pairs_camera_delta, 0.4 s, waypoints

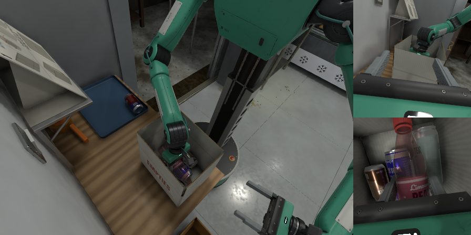R -1 212 804, 0 75 66, -74 44 -51, 56. L 202 239 546, -83 -48 28, 55 -64 54, 90. Base. Camera 1667, 9 -60 -79

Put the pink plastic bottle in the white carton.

R: position x=-1 y=+10 z=+13 rotation rx=-0.3 ry=+1.5 rz=+0.3 grip=+11 | L: position x=+0 y=+0 z=+0 rotation rx=-0.1 ry=+0.0 rz=+0.0 | base forward=-1 left=-1 turn_left=+0.0
